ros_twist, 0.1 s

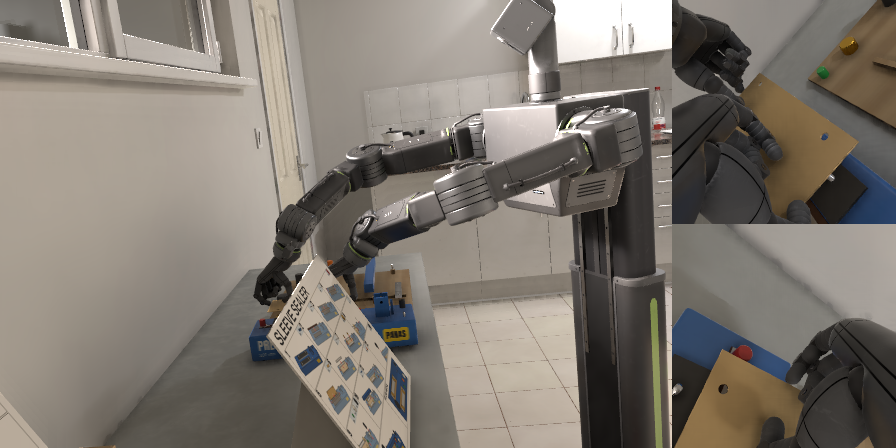R 659 -220 102, -11 7 -99, 81 -57 -14, 18, tips 14 18 91, 14 60 91, 5 37 62, -8 34 56, -18 33 50. L 536 -157 99, 8 -6 -99, -81 57 -10, 22, tips 13 -14 92, 14 -61 92, 5 -37 63, -9 -34 56, -18 -33 50. Base. Camera 940 1175 535, -30 -94 -18, -94 32 -13

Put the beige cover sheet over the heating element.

right_twist: {linear: {x: 0.000, y: -0.004, z: -0.001}, angular: {x: 0.00, y: 0.00, z: 0.00}}
right_gripper: {position: 0.003}
right_thumb: {thumb_x: 0.000, thumb_y: 0.000, thumb_z: 0.000}
right_index: {index_x: 0.000, index_y: 0.000, index_z: 0.000}
right_middle: {middle_x: 0.000, middle_y: 0.000, middle_z: 0.000}
right_ring: {ring_x: 0.000, ring_y: 0.000, ring_z: 0.000}
right_little: {little_x: 0.000, little_y: 0.000, little_z: 0.000}
left_twist: {linear: {x: 0.000, y: -0.004, z: -0.001}, angular: {x: 0.00, y: 0.00, z: 0.00}}
left_gripper: {position: 0.007}
left_thumb: {thumb_x: 0.000, thumb_y: 0.000, thumb_z: 0.000}
left_index: {index_x: 0.000, index_y: 0.000, index_z: 0.000}
left_middle: {middle_x: 0.000, middle_y: 0.000, middle_z: 0.000}
left_ring: {ring_x: 0.000, ring_y: 0.000, ring_z: 0.000}
left_little: {little_x: 0.000, little_y: 0.000, little_z: 0.000}
cmd_vel: {linear: {x: 0.010, y: 0.032}, angular: {z: 0.01}}
